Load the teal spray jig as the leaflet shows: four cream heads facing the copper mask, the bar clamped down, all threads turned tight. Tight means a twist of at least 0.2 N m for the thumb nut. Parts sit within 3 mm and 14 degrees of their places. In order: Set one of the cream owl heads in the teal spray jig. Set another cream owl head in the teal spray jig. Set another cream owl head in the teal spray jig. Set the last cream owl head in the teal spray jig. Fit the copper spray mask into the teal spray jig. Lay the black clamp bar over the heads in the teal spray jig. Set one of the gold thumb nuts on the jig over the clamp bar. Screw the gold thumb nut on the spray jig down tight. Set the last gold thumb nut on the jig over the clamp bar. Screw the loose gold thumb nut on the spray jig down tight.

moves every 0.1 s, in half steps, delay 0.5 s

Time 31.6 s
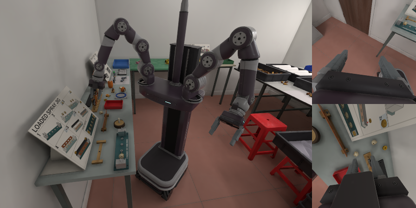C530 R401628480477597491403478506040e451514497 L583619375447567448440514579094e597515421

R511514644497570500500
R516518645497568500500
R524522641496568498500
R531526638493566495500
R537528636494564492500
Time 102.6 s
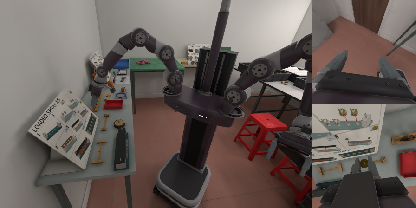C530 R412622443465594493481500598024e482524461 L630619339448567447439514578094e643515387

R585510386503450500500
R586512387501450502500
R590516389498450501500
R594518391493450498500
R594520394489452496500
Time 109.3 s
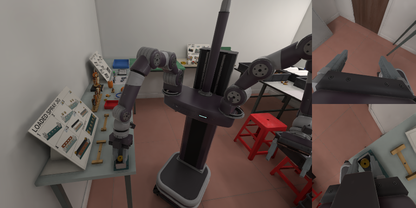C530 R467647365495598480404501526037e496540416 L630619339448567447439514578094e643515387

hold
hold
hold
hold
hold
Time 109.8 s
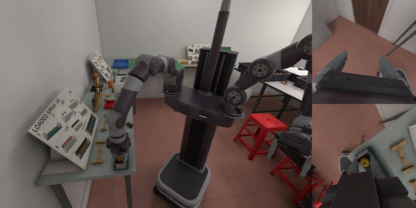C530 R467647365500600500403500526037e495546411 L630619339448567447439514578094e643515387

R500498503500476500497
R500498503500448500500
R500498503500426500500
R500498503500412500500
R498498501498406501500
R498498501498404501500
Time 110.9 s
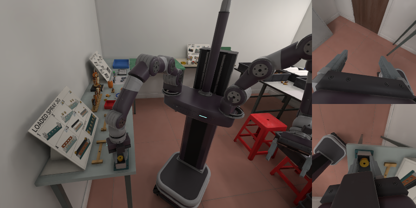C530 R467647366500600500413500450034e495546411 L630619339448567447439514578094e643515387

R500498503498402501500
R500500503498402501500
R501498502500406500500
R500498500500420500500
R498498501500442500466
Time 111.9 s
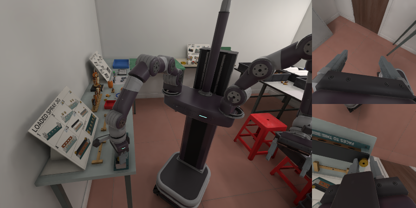C530 R467647365500600501564500423034e496546411 L630619339448567447439514578094e643515387

R500498500500612500500
R501498502498610501500
R501500502498610501500
R501500502499610498500
R501500502499610498500
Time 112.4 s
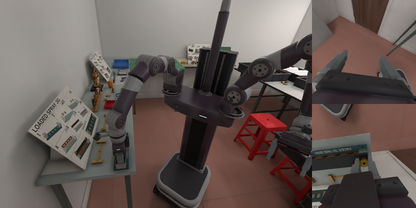C530 R467647366500600501512501401025e495546411 L630619339448567447439514578094e643515387

R501500502499608498500
R501500502499610498500
R501500502499610498500
R501500502499610498500
R501500502500610500500
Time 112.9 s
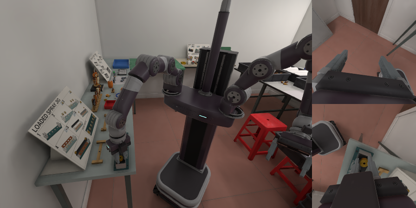C530 R467647366500600500420500439024e496546411 L630619339448567447439514578094e643515387

R501500502500610500500
R501500502499610498500
R503500503499610498500
R503500503500610500500
R501500502500610500500
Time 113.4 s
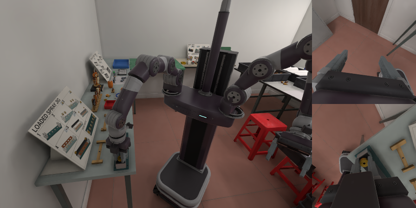C530 R467647366500600501407500537024e495547411 L630619339448567447439514578094e643515387

R503500500499610498500
R503500500498610501500
R503502500500610500500
R503502500499610498500
R503502500497610500500
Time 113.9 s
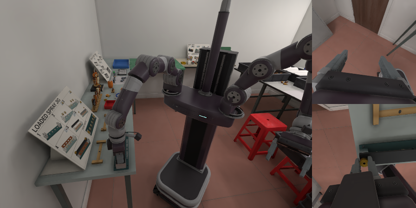C530 R467647366500600501484499599024e495547411 L630619339448567447439514578094e643515387

R503502500499608498500
R503502500499608498500
R503502500500608500500
R503502500500592500500
R503502500497570500500
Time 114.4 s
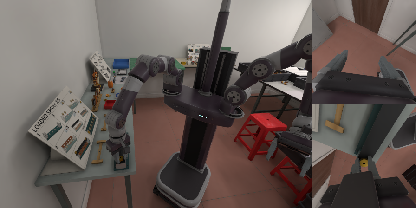C530 R467647366500600501577499564024e495547411 L630619339448567447439514578094e643515386

R500502500498540501500
R500502500500514500500
hold
hold
R498500501500500500500
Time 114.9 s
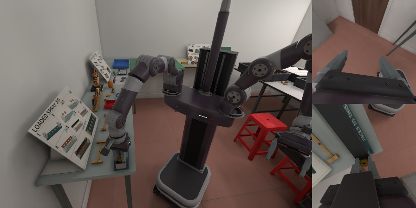C530 R467647366500600501597500477024e495547411 L630619339448567447439514578094e643515387

hold
hold
hold
R500498503500500500500
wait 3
R500498503500494500511
R500500500500470500500
R500502500500444500500
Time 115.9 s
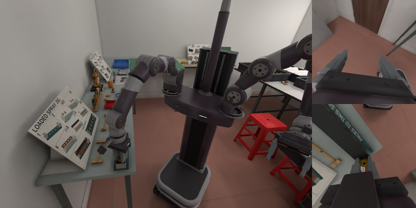C530 R467647366500600500594500465024e495547412 L630619339448567447439514578094e643515387

R501500502500418500500
R500498503500400500500
R500498503500392500500
R500500503499390498500
R500498503499390498500
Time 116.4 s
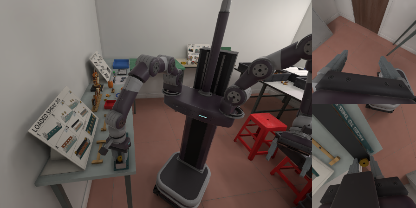C530 R467648366500600501598500479035e495547411 L630619339448567447439514578094e643515387

R500498503500390500500
R500498503500390500500
R500500503500390500500
R500500503500390500500
R500498503500390500500
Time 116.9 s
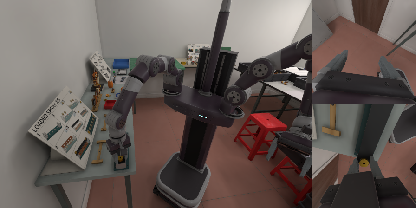C530 R467648366501600500573499568035e495547411 L630619339448567447439514578094e643515387

R500498503500392500500
R500498503500392500500
R500498503500390500500
R500498503500390500500
R500500503500390500500
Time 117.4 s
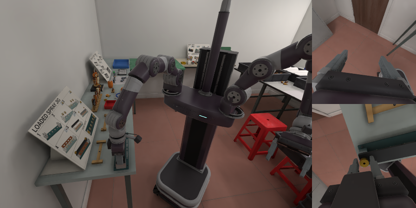C530 R467648366500600500479500598035e495547412 L630619339448567447439514578094e643515387

R500500503500390500500
R500498503500390500500
R500498500500390500500
R500498500498392501500
R500498503498392501500
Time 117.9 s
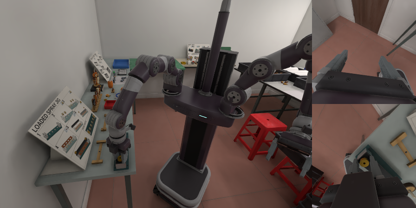C530 R467648366500600500405500532035e495547412 L630619339448567447439514578094e643515387

R500498503500390500500
R500500503500390500500
R500500503500390500500
R500498503500390500500
R500498503498390501500
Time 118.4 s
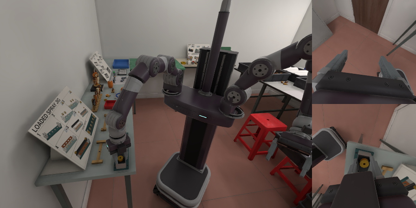C530 R467648365500600500423500436035e495547412 L630619339448567447439514578094e643515387

R498498501498396501500
R500498503500428500500
R500498503500460500500
R500498503500476500500
R500498503500480500500
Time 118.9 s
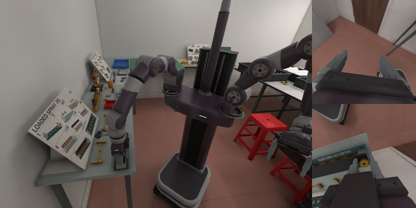C530 R467648366501600501517501401035e495547411 L630619339448567447439514578094e643515387

R500498503500480500500
R498498501499484498465
R498498501499514498500
R500500500498552501500
R500500500498582501500
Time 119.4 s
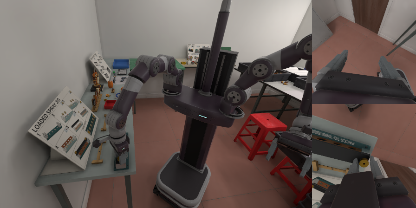C530 R467648366500600501563500423035e496547412 L630619339448567447439514578094e643515387

R500500500499600498500
R501500502499610498500
R501500502500610500500
R500500503500610500500
R500500503499610498500
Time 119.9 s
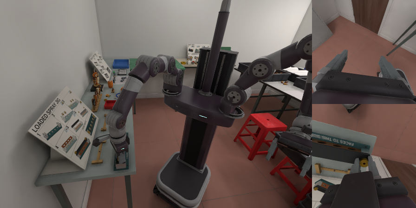C530 R467648366500600500549500413026e496547412 L630619339448567447439514578094e643515387

R500500503499610498500
R500500503500610500500
R500500503500610500500
R501500502500608500500
R501500502500608500500
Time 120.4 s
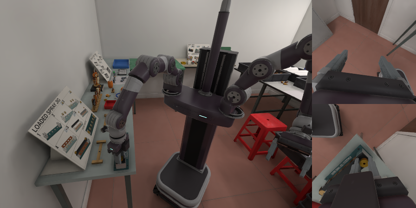C530 R467648366500600500452500412026e496547412 L630619339448567447439514578094e643515387

R501500502499610498500
R501500502499610498500
R501500502500610500500
R501500502500610500500
R501500502499610498500
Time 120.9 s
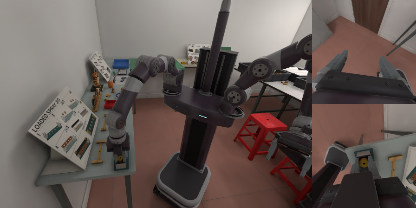C530 R467648366500600501400500496026e496547412 L630619339448567447439514578094e643515387

R501500502499610498500
R501500502500608500500
R501500502500610500500
R501500502499606498500
R501500502499580498500
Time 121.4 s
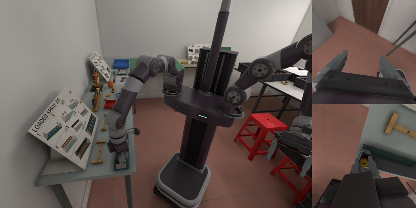C530 R467648366500600501445500584026e496547412 L630619339448567447439514578094e643515387

R501500502500552500500
R501500502500538500500
R503500500500536500500
R503500500500536500500
R503500500499536498500
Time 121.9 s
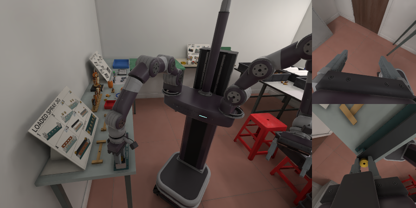C530 R467648366501600501540499592026e495548412 L630619339448567447439514578094e643515387

R501500502499536498500
R501500502498536501500
R501500502500536500500
R501500502500536500500
R503500500500536500500
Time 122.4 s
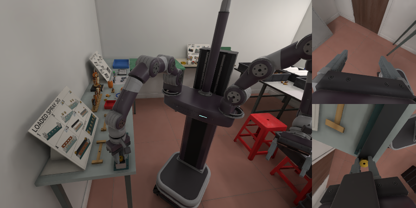C530 R467648366500600501571499571026e495548412 L630619339448567447439514578094e643515387

R503500500499540498500
R501500502499566498500
R501500502500590500500
R501500502500588500500
R501500502500570500500
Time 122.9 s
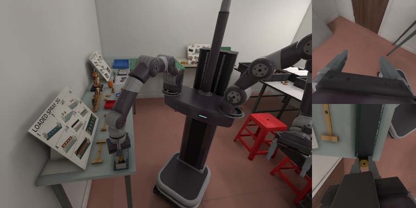C530 R467648366500600501590500543026e495547412 L630619339448567447439514578094e643515387

R500500500500540500500
hold
hold
hold
R500498503500500500500
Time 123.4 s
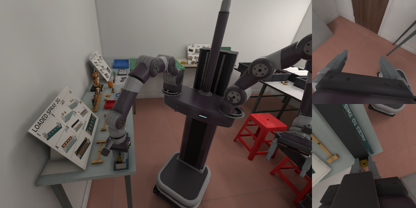C530 R467648366500600501597500477026e495547412 L630619339448567447439514578094e643515387

hold
hold
hold
R500500500498472501510
R500500500498440501509
R501500502500416500500
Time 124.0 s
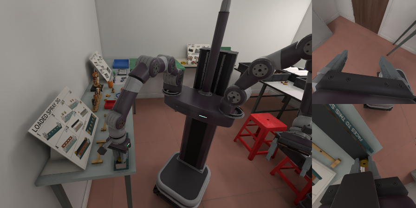C530 R467648366500600501594500466026e495548412 L630619339448567447439514578094e643515387

R500498503500400500500
R500498503500392500500
R500498503500390500500
R500498503500390500500
R500498503500390500500
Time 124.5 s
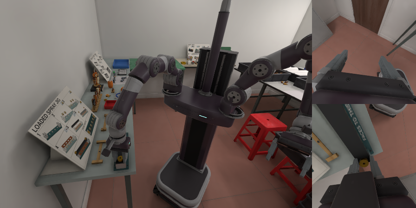C530 R467648366500600500600500495035e496547412 L630619339448567447439514578094e643515387

R500498503500392500500
R500498503500392500500
R500498503500390500500
R498498501500390500500
R498500501500390500500
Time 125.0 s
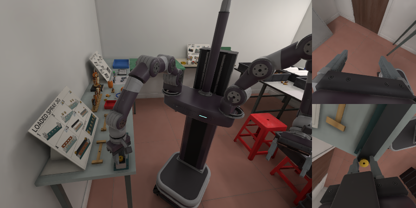C530 R467648366500600500557500582035e496547412 L630619339448567447439514578094e643515387

R500500503500392500500
R500498503500392500500
R500498503500396500500
R500498503500420500500
R500498503501448502500
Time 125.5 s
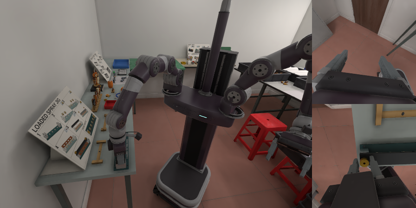C530 R467648366500600500459500591035e496547412 L630619339448567447439514578094e643515387

R500498503501462502500
R501500502500464500500
R501500502500464500500
R500498503500460500500
R500498503500434500500
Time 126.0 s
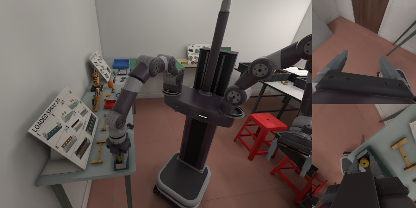C530 R467648366501600500404501527035e495547412 L630619339448567447439514578094e643515387

R500498503500406500500
R500498503500394500500
R500498503500392500500
R498498501500390500500
R498500501500390500500
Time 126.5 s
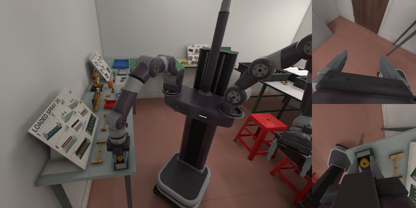C530 R467648366500600501401500489035e496548412 L630619339448567447439514578094e643515387

R500500503500390500500
R500498503497390500500
R500498503497392500500
R500498503500394500500
R500498503500408500500
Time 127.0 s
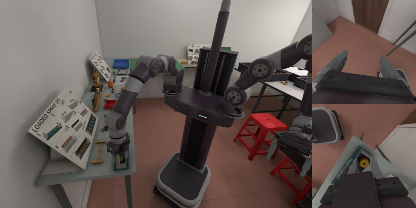C530 R467648366500600501456501410035e496548412 L630619339448567447439514578094e643515387

R501498502500434500465
R500498503500488500500
R500498500498542501500
R500498500500582500500
R500498500500602500500
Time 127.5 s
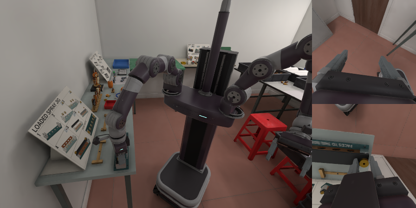C530 R467648366501600501552500415035e496548412 L630619339448567447439514578094e643515387

R500498500500610500500
R501498502500606500500
R501498502500580500500
R501498502500552500500
R501498502500540500500
